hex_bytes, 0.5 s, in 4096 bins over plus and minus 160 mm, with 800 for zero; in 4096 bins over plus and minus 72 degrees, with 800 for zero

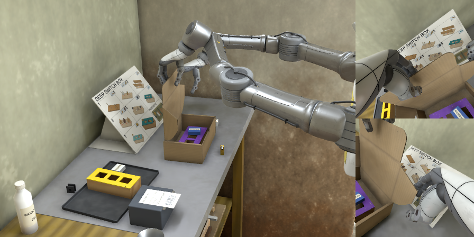R 5 741 1841, -17 94 -31, -96 -22 -15, 44, tips 14 21 134, 25 80 135, 7 81 135, -12 82 131. L -48 630 1655, -1 100 1, 96 1 -27, 17, tips 16 -34 134, 25 -67 136, 6 -68 135, -11 -66 132. Base. Camera 1803, -2 43 90, 100 4 0

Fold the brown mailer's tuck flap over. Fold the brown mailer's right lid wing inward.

8137D37FD8008008009478008008008008008008008008008008008008017F1812800800800FE480C7B87FF8018767FC80086380280086D7F5800800800
